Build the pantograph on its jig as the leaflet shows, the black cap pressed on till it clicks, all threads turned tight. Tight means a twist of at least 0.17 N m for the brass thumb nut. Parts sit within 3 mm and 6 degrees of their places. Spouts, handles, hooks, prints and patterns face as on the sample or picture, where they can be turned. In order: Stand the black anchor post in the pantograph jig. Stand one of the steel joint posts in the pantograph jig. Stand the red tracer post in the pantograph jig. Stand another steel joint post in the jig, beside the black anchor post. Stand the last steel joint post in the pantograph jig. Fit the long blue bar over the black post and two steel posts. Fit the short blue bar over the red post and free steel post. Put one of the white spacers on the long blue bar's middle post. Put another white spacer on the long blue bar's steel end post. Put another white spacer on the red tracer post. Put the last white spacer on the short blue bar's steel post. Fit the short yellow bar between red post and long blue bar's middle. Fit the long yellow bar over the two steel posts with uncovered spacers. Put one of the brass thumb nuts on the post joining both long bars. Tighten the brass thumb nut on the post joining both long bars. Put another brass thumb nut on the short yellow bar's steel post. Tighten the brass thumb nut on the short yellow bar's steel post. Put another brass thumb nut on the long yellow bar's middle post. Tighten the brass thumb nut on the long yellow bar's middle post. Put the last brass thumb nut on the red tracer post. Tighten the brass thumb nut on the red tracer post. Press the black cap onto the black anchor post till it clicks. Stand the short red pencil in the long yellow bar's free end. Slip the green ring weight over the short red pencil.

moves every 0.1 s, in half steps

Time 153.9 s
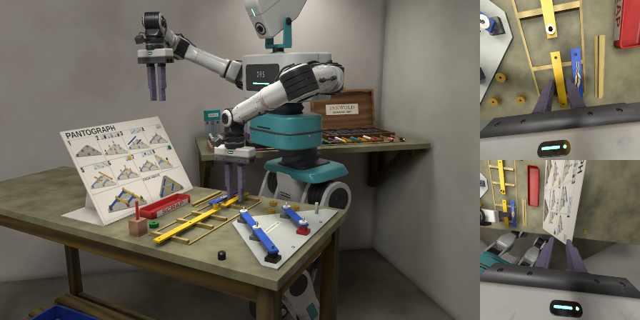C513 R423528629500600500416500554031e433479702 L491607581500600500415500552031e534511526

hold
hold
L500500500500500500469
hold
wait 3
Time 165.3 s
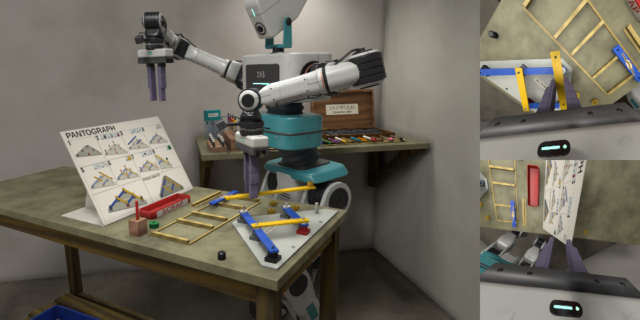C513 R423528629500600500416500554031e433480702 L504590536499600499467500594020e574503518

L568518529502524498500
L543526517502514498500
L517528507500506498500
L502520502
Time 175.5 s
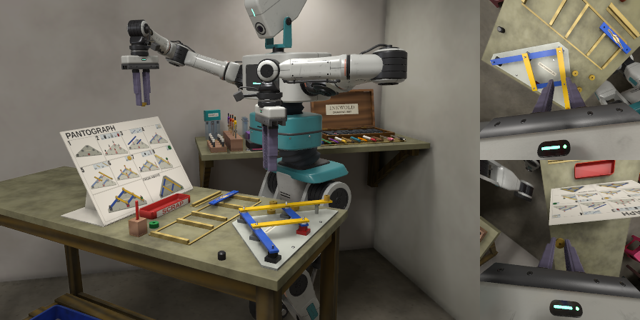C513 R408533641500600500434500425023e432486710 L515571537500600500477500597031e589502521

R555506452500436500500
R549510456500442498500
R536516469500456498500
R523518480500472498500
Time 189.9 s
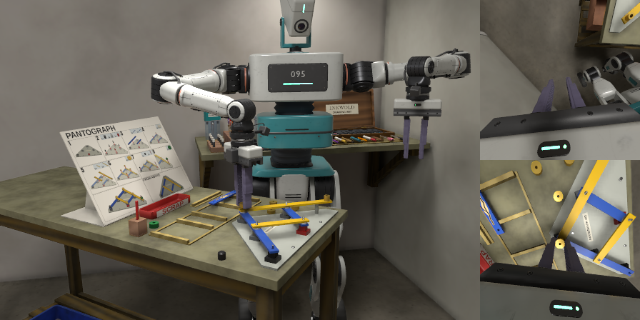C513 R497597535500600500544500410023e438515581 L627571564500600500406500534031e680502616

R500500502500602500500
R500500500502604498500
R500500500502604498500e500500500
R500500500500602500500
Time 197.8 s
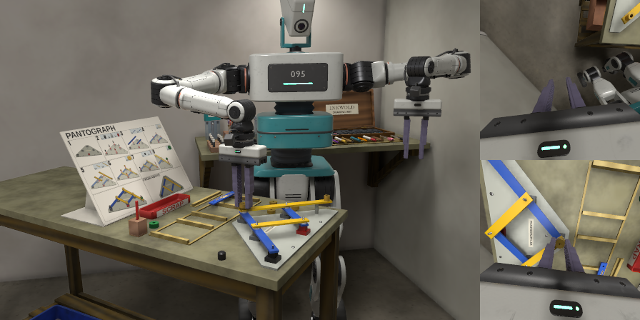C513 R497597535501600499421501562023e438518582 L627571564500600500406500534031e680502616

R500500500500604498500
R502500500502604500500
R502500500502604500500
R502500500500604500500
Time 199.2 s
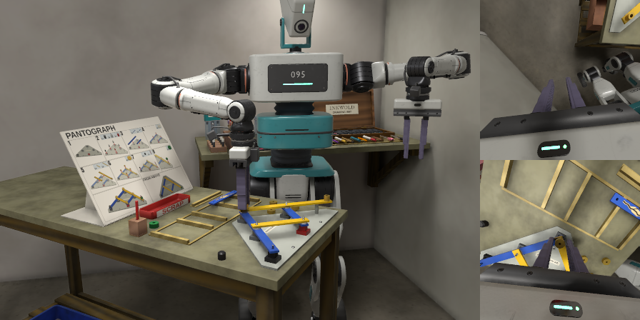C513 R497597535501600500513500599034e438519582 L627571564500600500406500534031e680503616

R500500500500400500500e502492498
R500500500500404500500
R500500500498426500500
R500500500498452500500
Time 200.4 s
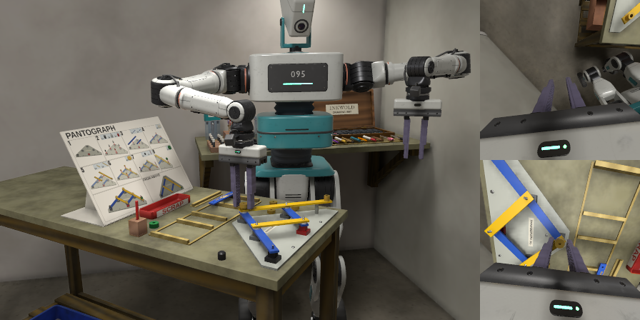C513 R497597535501600500413501549034e438518582 L627571564500600500406500534031e680502616

R500500500500466500500
R500500500500462500500
R500500500498440500500e502494498
R500500500498418500500
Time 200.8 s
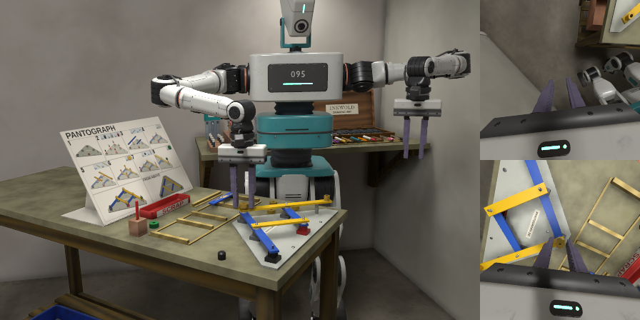C513 R497597535501600500401501517034e438517582 L627571564500600500406500534031e680502616

R500500500500430500500
R500500500500452500500
R500500500500464500500
R500500500500468500500
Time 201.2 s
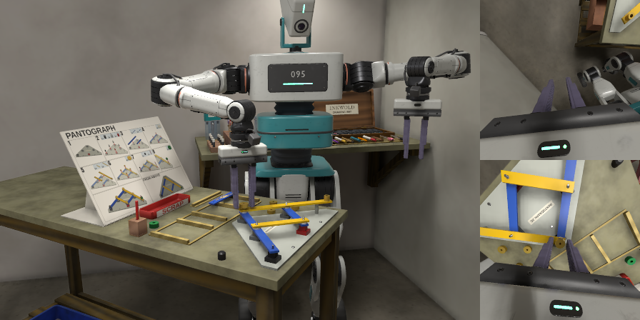C513 R497597535501600500403501475034e438517582 L627571564500600500406500534031e680502616

R500500500500468500500
R500500500500462500500
R500500500500438500500
R500500500498418500500e502492498
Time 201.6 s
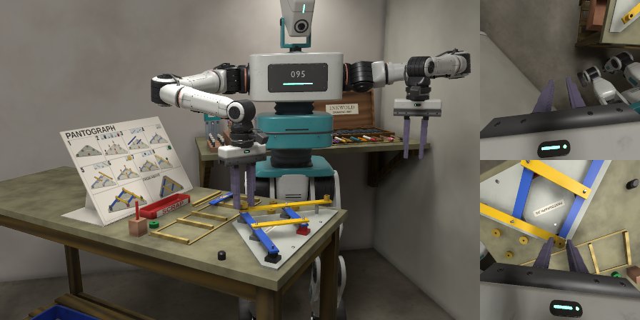C513 R497597535501600500417501444034e438517581 L627571564500600500406500534031e680502616

R500500500498430500500
R500500500500454500500
R500500500500464500500
R500500500500466500500
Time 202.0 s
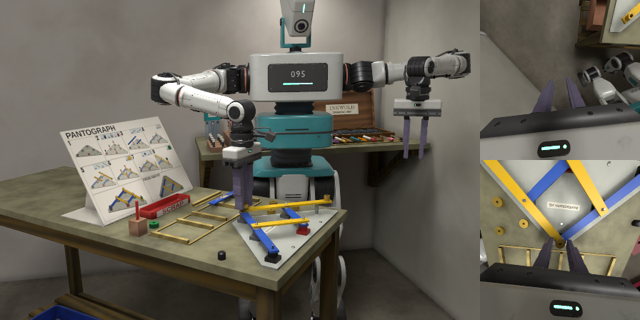C513 R497597535501600500447500415034e438516581 L627571564500600500406500534031e680502616

R500500500500468500500
R500500500500464500500
R500500500500438500500
R500500500500414500500
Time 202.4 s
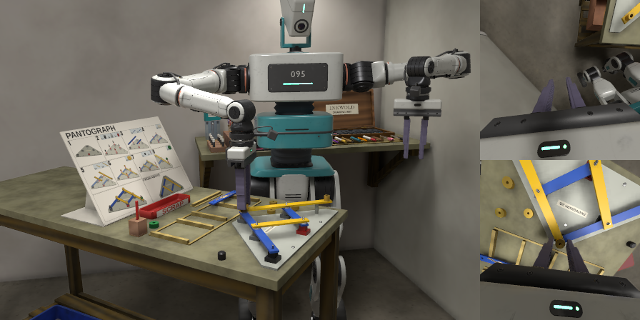C513 R497597535501600500479500402034e438516581 L627571564500600500406500534031e680502616

R500500500498402500500
R500500500498400500500
R500500500500398502500e502492498
R500500500500406502500
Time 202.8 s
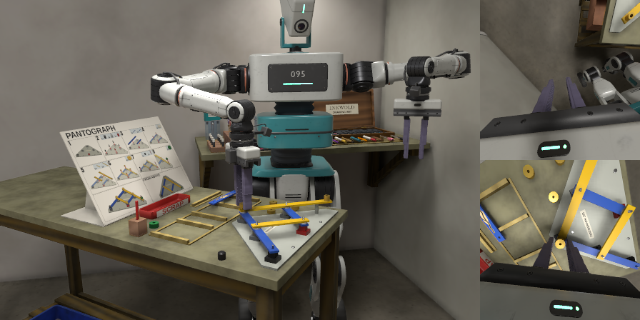C513 R497597535501600500551499414034e438516581 L627571564500600500406500534031e680503616

R500500500500442500500
R500500500500480500500
hold
R500500500500500500484
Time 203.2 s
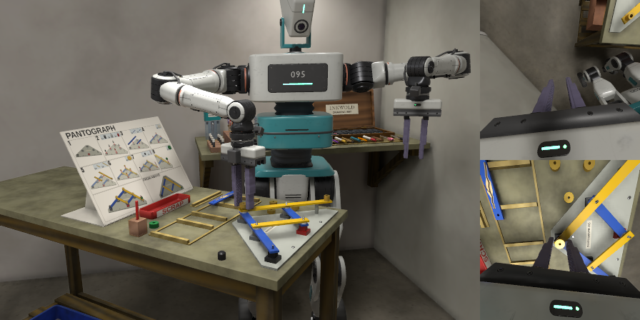C513 R497597535501600500572499430034e438515581 L627571564500600500406500534031e680503616

hold
hold
hold
hold
hold
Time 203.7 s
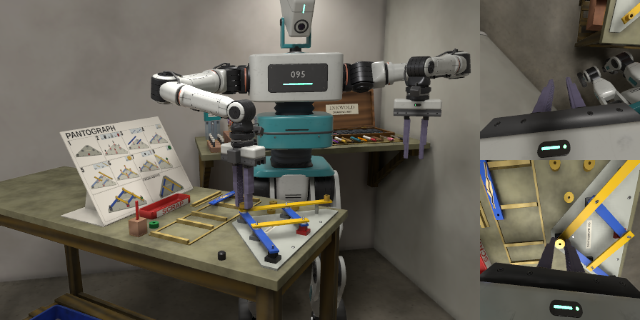C513 R497597535501600500572499430024e438515581 L627571564500600500406500534031e680503616

R500500500500508500500
R500500500500542500500
R500500500500580500500
R500500500500598500500
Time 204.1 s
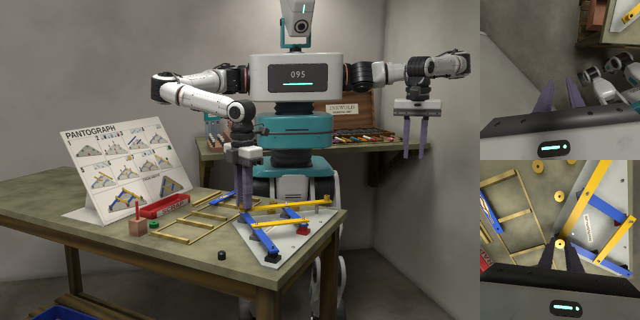C513 R497597535501600499547499412024e438516581 L627571564500600500406500534031e680503616

R500500500502600500500e500498500
R500500500502600498500
R500500500500596500500
R500500500500572500500
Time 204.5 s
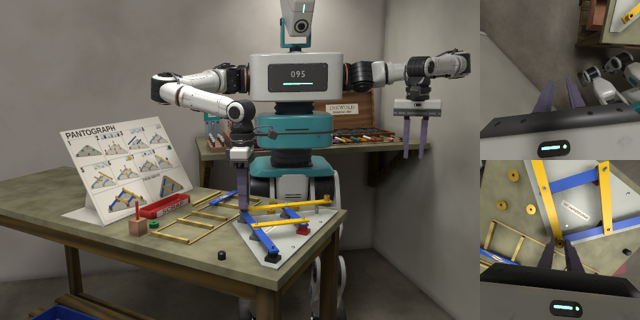C513 R497597535501600499474500403024e438516581 L627571564500600500406500534031e680502616

R500500500500548500500
R500500500500536500500
R500500500500534500500
R500500500500534500500
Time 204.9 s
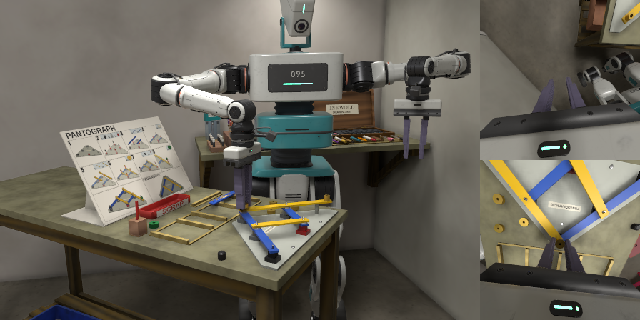C513 R497597535500600499445500416024e438517581 L627571564500600500406500534031e680502616

R500500500502538500500
R500500500502560498500
R500500502500586498500e496496502
R500500502500598500500
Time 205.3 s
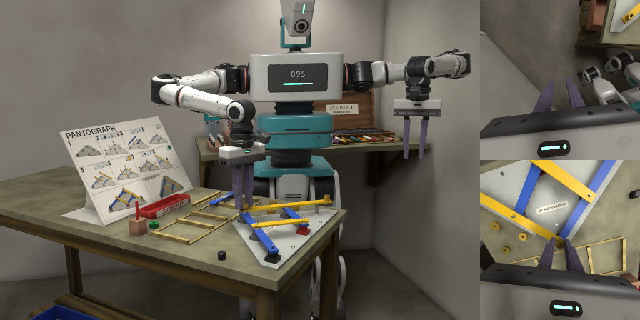C513 R497597535501600499414500449024e438517582 L627571564500600500406500534031e680502616

R500500500502600500500
R500500500502600500500
R500500500500602500500
R500500500500602500500
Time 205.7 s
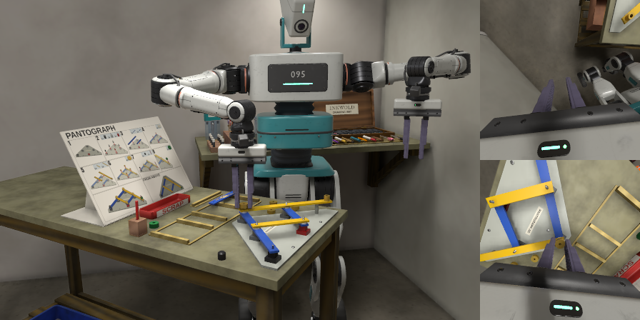C513 R497597535500600499403500522024e438517581 L627571564500600500406500534031e680503616

R500500500500600498500
R500500500500600498500e500498500
R502500500502602500500
R502500500502602500500
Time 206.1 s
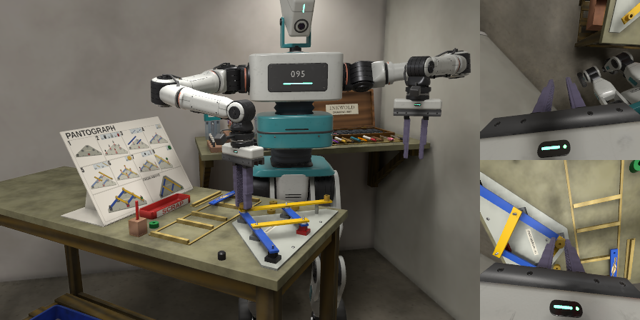C513 R497597535500600500445501583024e438518582 L627571564500600500406500534031e680502616

R502500500500600498500
R500500500500600498500
R500500500500594500510
R500500500500560500500
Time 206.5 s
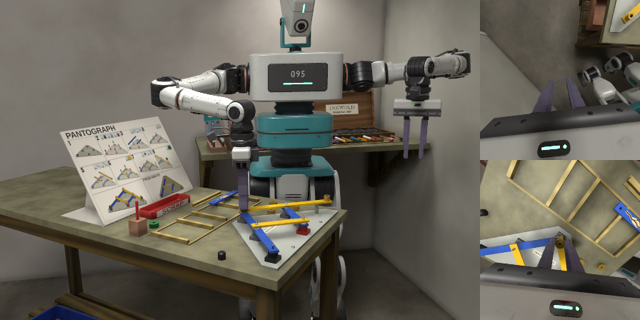C513 R497597535501600499515501599024e438519582 L627571564500600500406500534031e680502616

hold
hold
hold
hold
hold
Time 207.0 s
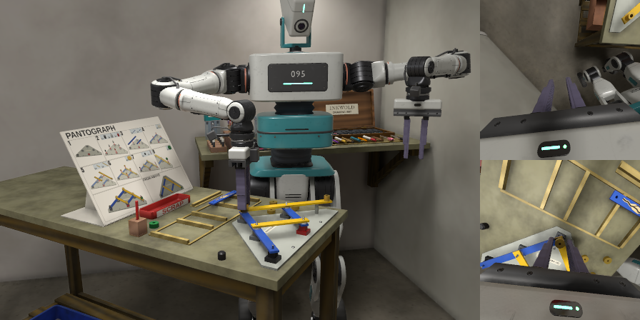C513 R497597535501600499524501597034e438520582 L627571564500600500406500534031e680502616

hold
R500500500500458500500
R500500500500414500500e504490496
R500500500500396500500
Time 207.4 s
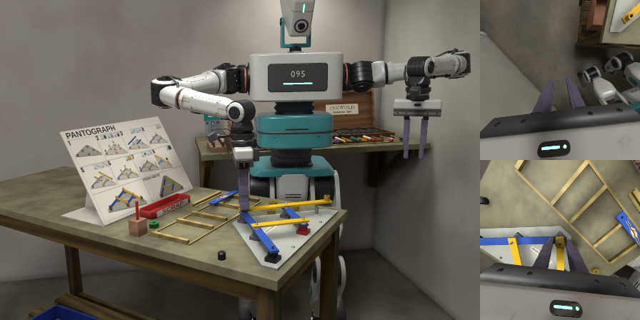C513 R497597535501600500483500599034e438519582 L627571564500600500406500534031e680502616

R500500500498396500500
R500500500498396500500
R500500500498396502500
R500500500500396502500
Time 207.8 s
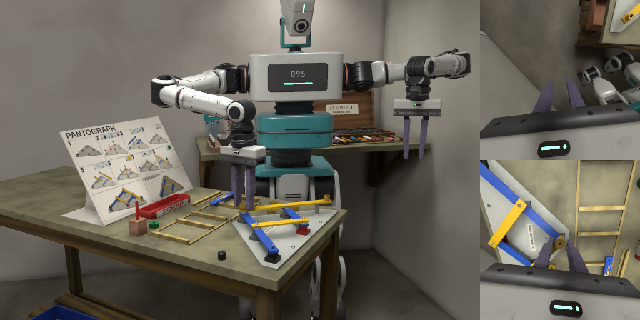C513 R497597535501600499425501566034e438518582 L627571564500600500406500534031e680502616

R500500500500396500500
R500500500500396500500e502492498
R500500500498396500500
R500500500498396500500
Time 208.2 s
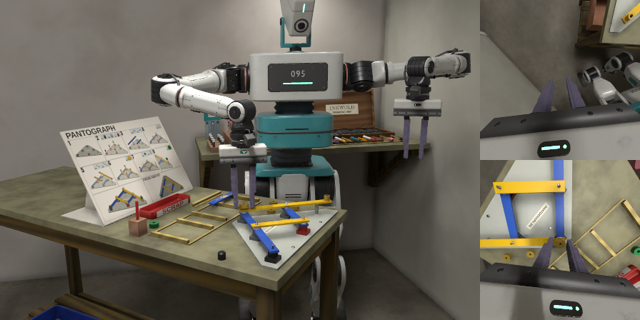C513 R497597535501600499400501493034e438517581 L627571563500600500406500534031e680502616

R498502500500396500500
R500500500500396500500
R500500500500396500500
R500500500498396500500
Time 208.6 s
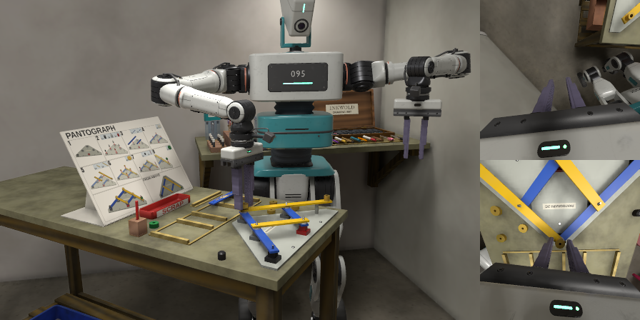C513 R497597535501600500442500419034e438517581 L627571564500600500406500534031e680502616

R500500500498396500500e502492498
R500500500500396500500
R500500500500396500500
R500500500498396500500
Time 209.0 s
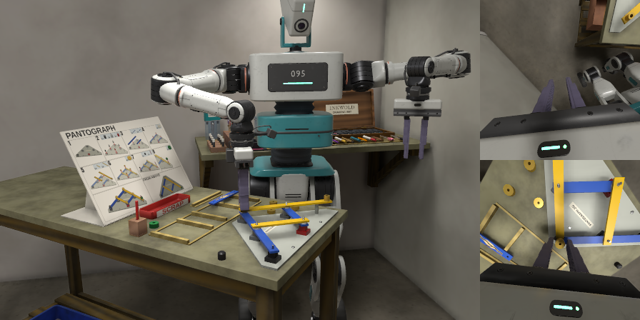C513 R497597535501600500516499401034e438516581 L627571564500600500406500534031e680502616

R500500500498396500500
R500500500500396502500
R500500500500396502500
R500500500500394500500e502492498
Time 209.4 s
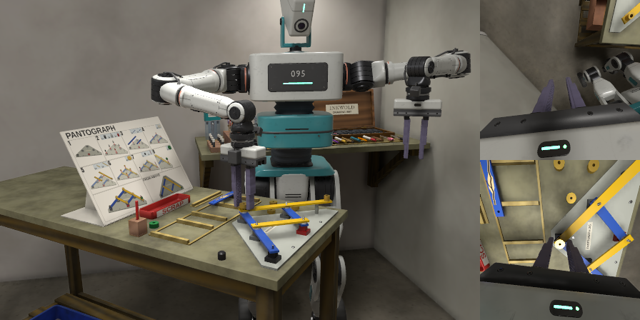C513 R497597535501600500581499442034e438516581 L627571564500600500406500534031e680502616

R500500500498402500500
R500500500498440500500
R500500500500478500500
hold
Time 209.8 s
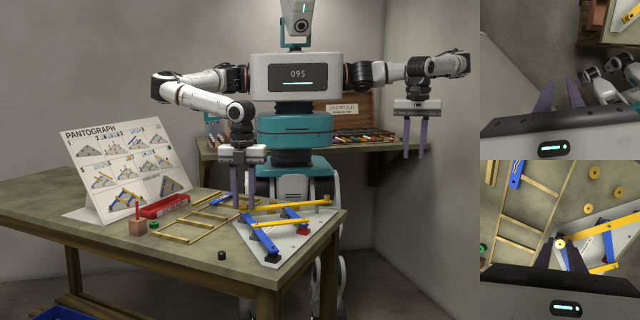C513 R497597535501600499597499476034e438515581 L627571564500600500406500534031e680502616

R500500500500502500466
R500500500500502500500
hold
hold
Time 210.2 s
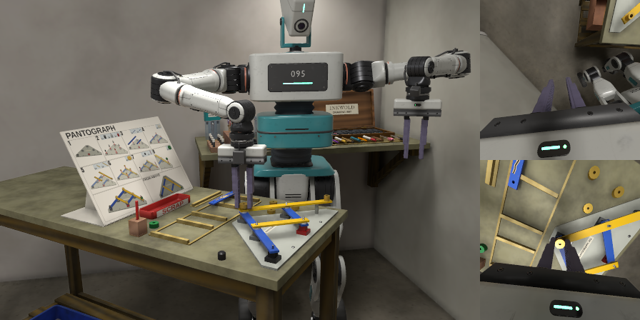C513 R497597535501600499597499475024e438515581 L627571564500600500406500534031e680502616

hold
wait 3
R500500500500544500500
R500500500502588500500
R500500500502604500500
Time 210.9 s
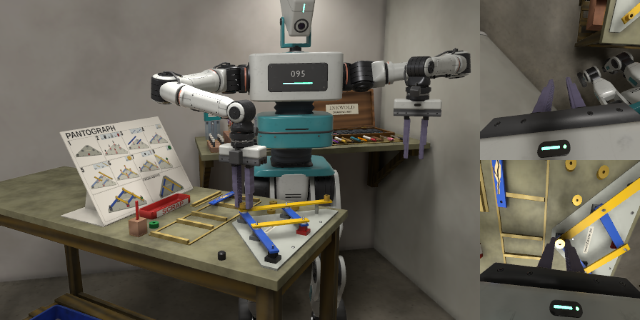C513 R497597535501600500578499438024e438515581 L627571564500600500406500534031e680502616

R500500500500606500500
R500500500500606500500e496496502
R500500500500606498500
R500500500502606498500
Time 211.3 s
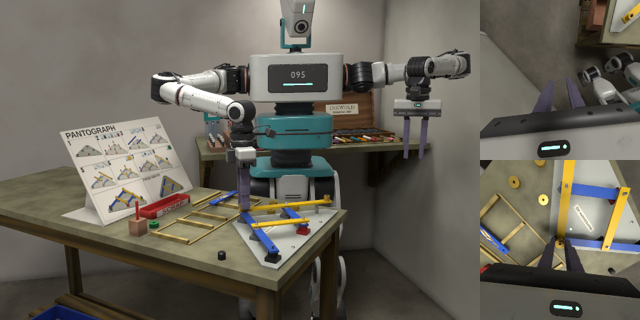C513 R497597535501600499510499401024e438515581 L627571564500600500406500534031e680503616

R500500500502606500500
R500500500500606500500
R500500500500604500500
R500500500500604498500
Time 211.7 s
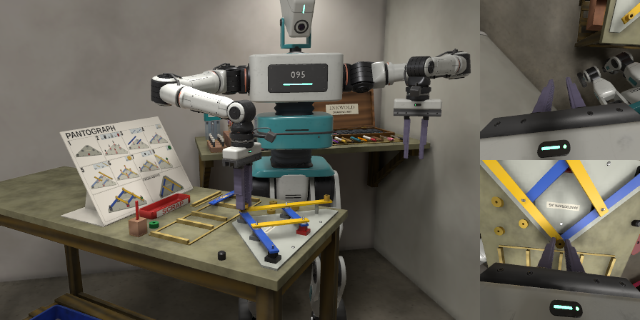C513 R497597535501600499437500423024e438517581 L627571563500600500406500534031e680503616

R500500500502606500500e500496500
R500500500502606500500
R500500500500606500500
R500500500500606500500
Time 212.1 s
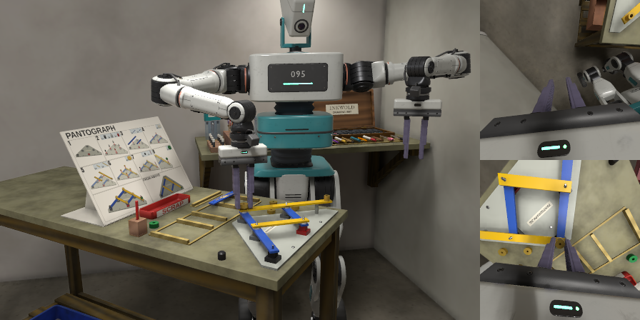C513 R497597535500600499400500492024e438517581 L627571564500600500406500534031e680502616

R500500500500602498500
R500500500500580498500
R502500500500556500500
R502500500502544500500
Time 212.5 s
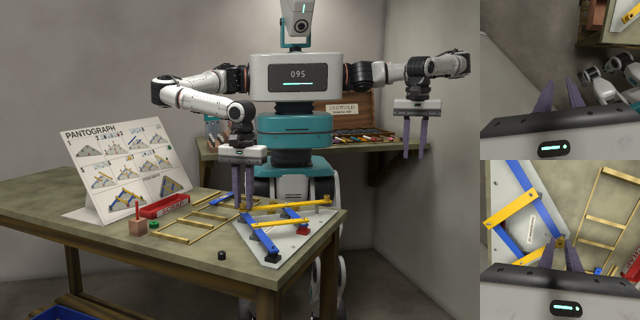C513 R497597535500600499409501541024e438518582 L627571564500600500406500534031e680502616

R502500500502542500500
R500498500500542498500e496494502
R500498500500542498500
R500498500500542500500
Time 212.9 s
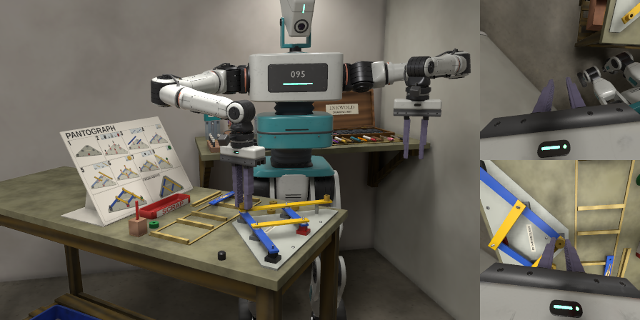C513 R497597535501600500429501571024e438518582 L627571564500600500406500534031e680503616

R502500500500542500500
R502500500500542500500
R500500500500538500500
R500498500500524500500
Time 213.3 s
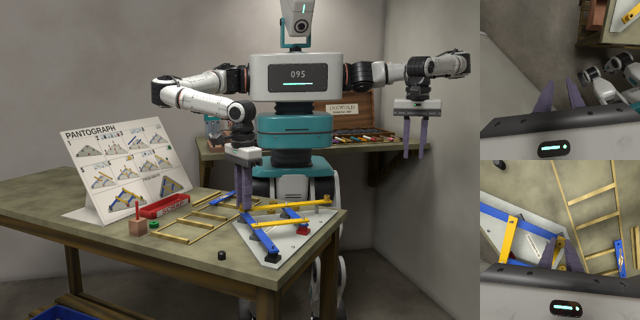C513 R497598535500600500453500588024e438518581 L627571563500600500406500534031e680502616

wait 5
R500498500
hold
hold
R500498500500516498500
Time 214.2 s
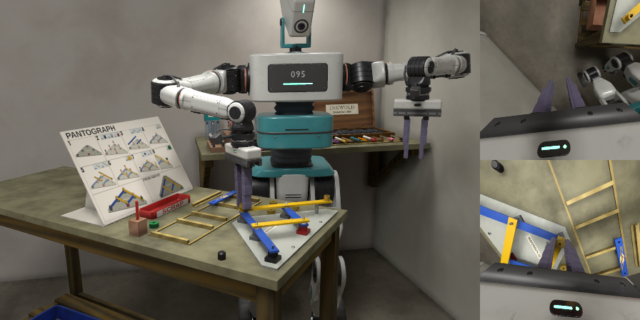C513 R497597535500600500455500589024e438518581 L627571564500600500406500534031e680502616

R500498500500532498500
R500498500500538500500
R500498500500540500500
R500500500500538500500
